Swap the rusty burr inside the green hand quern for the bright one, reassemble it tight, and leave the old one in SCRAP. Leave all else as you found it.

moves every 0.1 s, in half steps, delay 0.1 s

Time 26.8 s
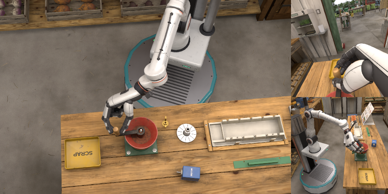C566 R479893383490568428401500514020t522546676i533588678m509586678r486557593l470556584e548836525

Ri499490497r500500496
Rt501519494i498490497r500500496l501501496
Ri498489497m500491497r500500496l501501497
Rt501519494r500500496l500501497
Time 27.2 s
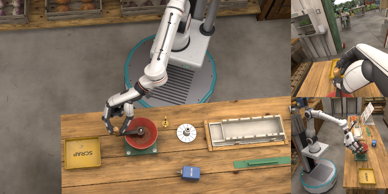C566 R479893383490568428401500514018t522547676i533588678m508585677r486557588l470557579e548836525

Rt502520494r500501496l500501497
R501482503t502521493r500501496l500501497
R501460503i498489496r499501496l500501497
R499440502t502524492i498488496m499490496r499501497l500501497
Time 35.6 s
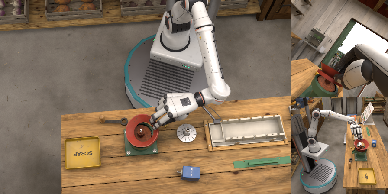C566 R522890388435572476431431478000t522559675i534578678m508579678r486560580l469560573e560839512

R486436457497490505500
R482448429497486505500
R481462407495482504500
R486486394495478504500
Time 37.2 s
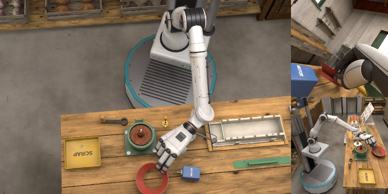C566 R529924349453572449449431449000t522559675i534578678m509579678r485561579l469560573e560850492

R498532503
R498524503
R499512502
hold
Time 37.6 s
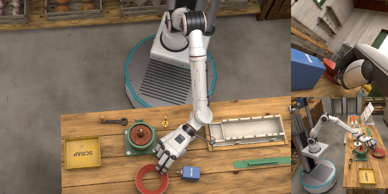C566 R529931349453572449449431449000t522559675i534577678m509578678r485561579l469560573e560852489

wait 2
R498500503
R498502503
R499506502
R499498502
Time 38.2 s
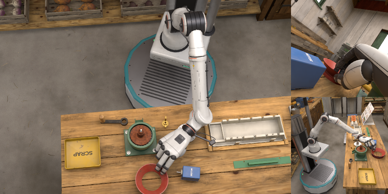C566 R529931349453572448449431449000t522559675i534577678m509578678r485561579l469560573e560852489

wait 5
Rt501514495i498492497m499491496
R499500502t500502499i500499499m500498499
Rt500499500i500501500m500501500
R499498502t500499500i500501500m500501500
Rt500498500i500502500m500502500
R501494505t500497500i500502500m500502500
R510480515t500490501i500508500m500507500r500498503l501498503
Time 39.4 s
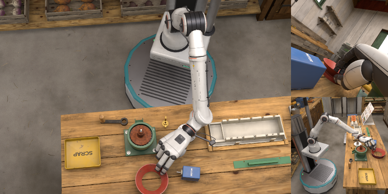C566 R529931349453572449449431449002t522557675i534580678m510580678r485561579l469560573e560852489

R520460528498500499500t500485501i500512500m500512500r500499505l500498504
R523436544493508489500t500482501i500516501m500515500r501496507l501497507
R518422557488516477500i500510500r500498508l500499505
R502414567486522469500r500499506l500501504
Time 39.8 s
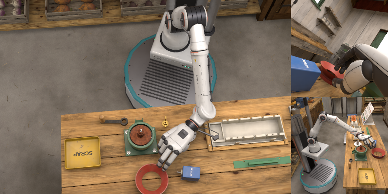C566 R533921356456573448443432454036t522539677i534596678m510596678r486557586l469557579e561845499

R486414571484526465500m499501500r500501505l501500502
R474420568483528462500r500500503l501500502
R466426566483528462500r500500503
R460432564481528461500l500499502
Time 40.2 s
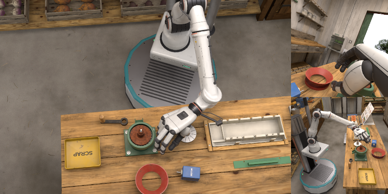C566 R531905370465576445420445474041t522535677i534598678m509598678r486557593l469557582e558838515

R455436564481528461500
R449440563483530462500l501499501
R442446563483530462500l501499501
R436460557484526465500
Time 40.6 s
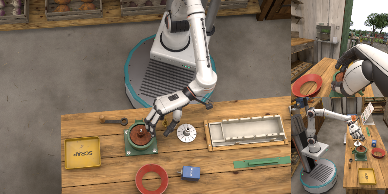C566 R522892383476576440405469499041t522535677i534598678m509598678r486557594l469556584e554835528

R432480548486522469500
R440514527489520472500
R452544506488518477500
R469558489493514484500
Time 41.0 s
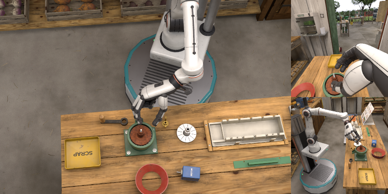C566 R509891391484574435402493516041t522535677i534598678m509598678r486557594l470555585e553834532

R485554482496510491500
R494544483
R496538486498502499500
R495532488
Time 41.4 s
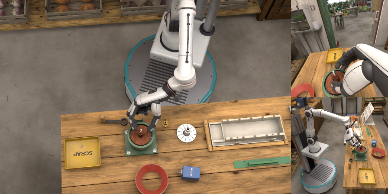C566 R506902387485573434403500522041t522535677i534598678m509598678r486557594l470555585e552835526

R497528489
R499518495
hold
hold
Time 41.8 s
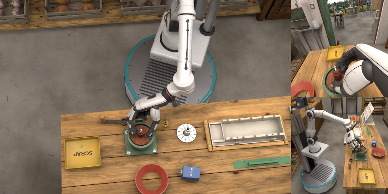C566 R505907385485573433403500522041t522535677i534598678m509598678r486557594l470555585e552836523

Rt500503500i500498500m500497500
Rt500505500i500496500m500495500
Rt500505500m500495500
Rt500505500i499496500m500495500
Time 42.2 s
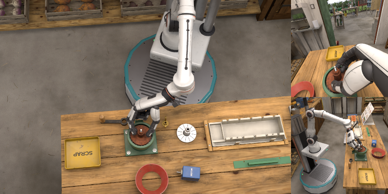C566 R505907385485573433403500522034t522539677i534595678m509594678r486557594l470555585e552836523

Rt500504500i500496500m500495500
Rt500504500i500496500m500495500
Rt499504500i500496500m500495500
Rt499504500i500496500m500494500
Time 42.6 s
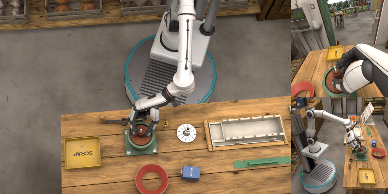C566 R505907385485573433403500522024t522544677i534590678m509589678r486557594l470555585e552836523

Rt500501499i499500500m500499499
Rt501511497i499496499m500495498r500500498l500500498
R500500500t502521493i498491497m499490495r500500496l501500496
Rt502521494r500500496l501501496
Rt502519494i499491497r500500496l501501496
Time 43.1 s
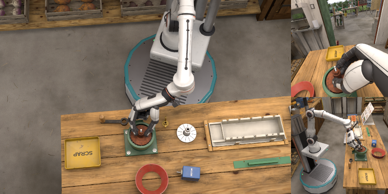C566 R505907385485573433403500522020t522546676i533588678m509588678r486557592l470555582e552836523

R499498502t502521493i499490497m500489496r500500496l501501496
Rt502524492i499489496m500487495r500500496
Rt502523493i498490497m499488496r500501496l500501497
Rt501518494i498492497m499490496r500501496l500501497
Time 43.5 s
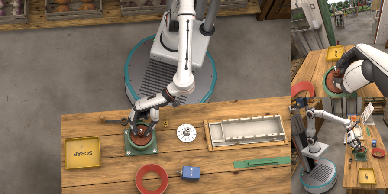C566 R505907385485573434403500522019t522547676i534588677m509587678r486557586l470557577e552836523

R499494502r500501496l500501497
R499474502t502520494i499491498r499501497l500501497
R499450502r499501497l500501498
R501426503t504523493i499489497m500488495r499502498l500501499
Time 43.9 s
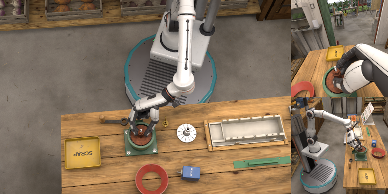C566 R505906385485573434403500523020t520547676i533588677m509587678r486558582l469558573e552836523

R500416504t505525492i498488496m499486495
R500416504t505527491i498487496m499486494r500502499
R499422502r500502499
R493432500t506526491
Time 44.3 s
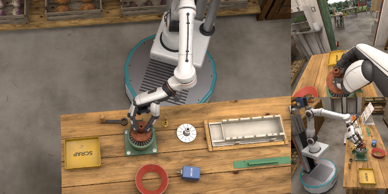C566 R505891385485573434403500523018t520547676i534588678m508586678r486560580l469559572e552835526

R482446499
R453472493
R424496487
R399518482
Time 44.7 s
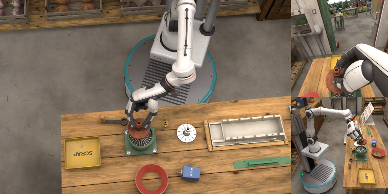C566 R498881383485574434403500522018t520547676i534588678m508585677r486561579l469559572e551836524

R388530480
R387542479
R388546480
R390550482i497486495m500489496
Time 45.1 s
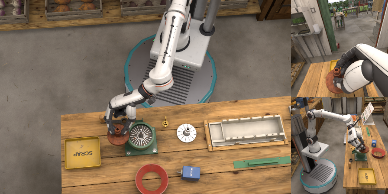C566 R475889378486574434402501522018t520547676i534588678m508585677r486561579l469559572e544839515

R391554480
R396560480
R401564483
R413570486
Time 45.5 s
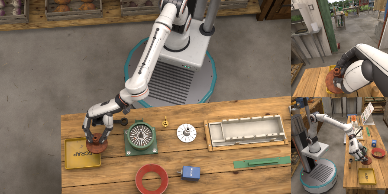C566 R452903373486574434402501522018t520547676i533588678m508585677r486561579l469559572e535845504

R430570489499504502500
R459560494
R486542501
R501518503
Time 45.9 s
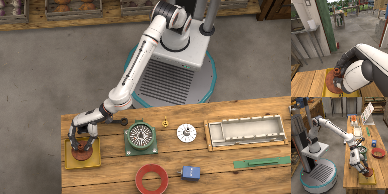C566 R439918370485574434403501523018t520547676i533588678m508585678r486561579l469559572e529850497

hold
hold
R501494503
Rt507526491
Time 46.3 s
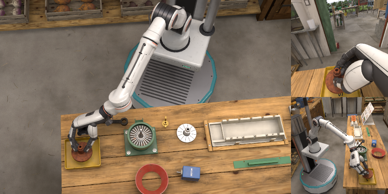C566 R439919370484573434403500523018t520547676i533588678m508585678r486561579l469559572e529850497

hold
R502492504
hold
hold
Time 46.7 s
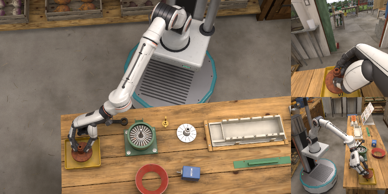C566 R439919370484573434403500523018t521547676i533588678m508585677r486561579l469559572e529850497

hold
R501506503508500502500
R502520501514500504500
R503530499516500505500
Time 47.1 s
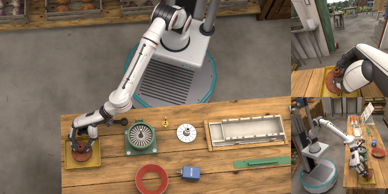C566 R439922370483577438403498523018t521547676i533588678m508585677r486561579l469559572e529851495

R503530499511500504500
R502524501507500504500
R501516503502500501500
R501504503
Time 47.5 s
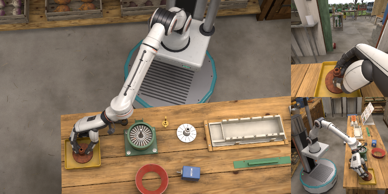C566 R439928370481580443403494523018t521547676i533588678m508585677r486561579l469559572e528853492

Rt505526491i498485494m500491496
hold
hold
R501504503t503520493i498488496m500493497
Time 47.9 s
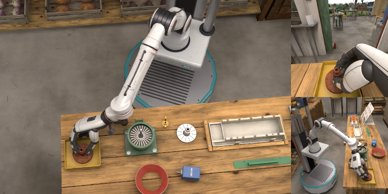C566 R439929370482580443403494523018t522547676i534588678m508585677r486561579l469559572e528853492

Rt501507498i499496499m500498499
Rt500499500i500501500m500501500
R501502503t500499500i500501500m500501500
R501500503t500498500i500501500m500502500
R502494504t499498500i500502500m500503500
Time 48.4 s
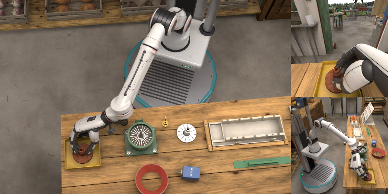C566 R439929370482580443403494523022t522545676i534591678m508586677r486561579l469559572e528853492

R504474509t499494500i500505500m500508500r500499502l500499502
R508450518500498500500t499491500i500509500m500510501
R518428532i500506500m500508501r500497508l501497507
R534416541498496499500i500502500r500498506l501499504
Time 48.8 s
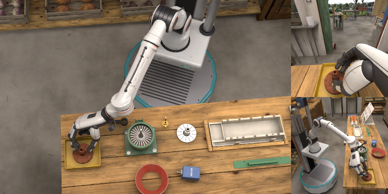C566 R441920374482580443403494522040t521536676i534599678m508597678r486559583l469557576e531849497

R560420547498492499500l502497505
R583432552498490499500r500500503l501498504
R602448551499490497500
R614462547499490497500r500500503l500500502
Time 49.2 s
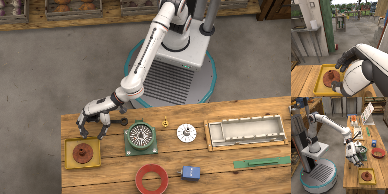C566 R458905384486579440402495517042t521535676i534598678m508598678r486558589l470554582e541839514

R619476542498490496500r500500503l501500502
R620486541498488496500r500500503l501501502
R621494539498486496500l500501502
R623498536498486496500r500499502
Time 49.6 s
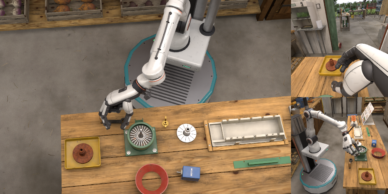C566 R484901393491577437400496509042t521535676i534598678m508598678r486558593l470555584e550835531

R623504531498488496500
R625508528499488497500
R625512525500486496500
R626514523499486495500
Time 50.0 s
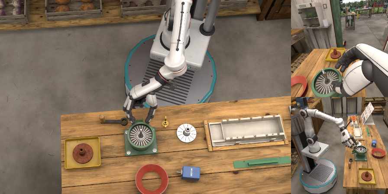C566 R511903399497576435400497501042t521535676i534598678m508598678r486557594l469555585e553834544

R623518519498486496500
R627522517498486496500
R625526513498488496500
R620528508498488496500
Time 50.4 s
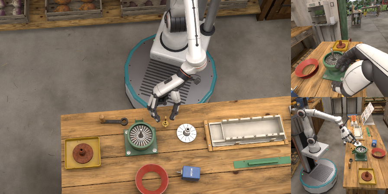C566 R537907403503574432400498493042t521535676i534598678m508598678r486557594l469555585e551834549

R609534504500490496500
R592536498500492496500
R561538492
R529534490501494498500
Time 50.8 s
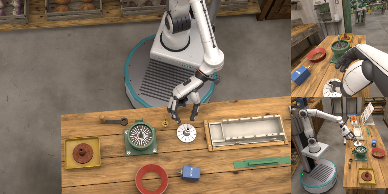C566 R557914403507573432401499489042t521535676i534598678m508598678r486557594l469555585e552834544

R511522493
hold
R499500502
hold
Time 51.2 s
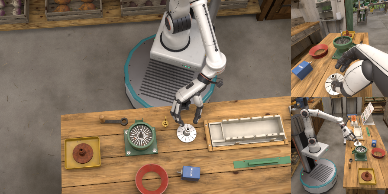C566 R558917402509573433401500487042t521535676i534598678m508598678r486557594l469555585e553834542

hold
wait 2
R497500501
hold
hold
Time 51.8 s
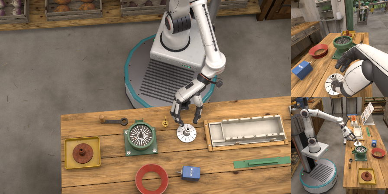C566 R558917401509573433401500487042t521535676i534598678m508598678r486557594l469555585e553834542

hold
R500518493
R500538484
R501548479
R500542481
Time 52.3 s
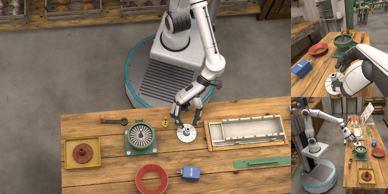C566 R558923399509574433401500487042t521535676i534598678m508598678r486557594l469555585e555834536

R499536486
R500528488
R500514496
hold
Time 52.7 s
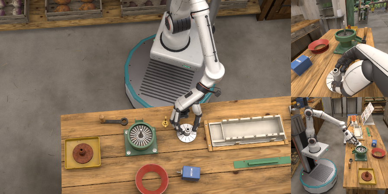C566 R559930396509573433401500487041t521535676i534598678m509598678r486557594l469555585e556835531

hold
Rm500501500
Rt500502500i500497500m500497500
Rt500504500i500495500m500495500
Rt500504500i500495500
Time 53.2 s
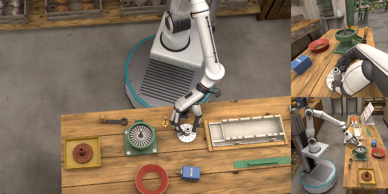C566 R559930396509573433401500487037t521537676i534595678m509596678r486557594l469555585e556835531

Rt500504500i500495500m500495500
Rt500503500i500495500m500495500
Rt500503500i500495500m500495500
Rt500503500i500499500m500495500
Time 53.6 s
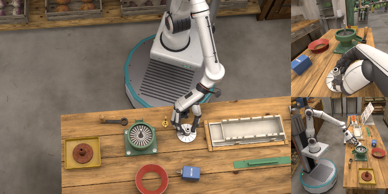C566 R559930396509573433401500487028t521541676i534590678m509590678r486557594l469555585e556835531

Rt500504500m500495500
Rt500504500m500500499
R500500500t500504500m500500499
Rt500504499i499496499m500496499r500500499
Rt501513496i498491497m499490497r500501496l501501497
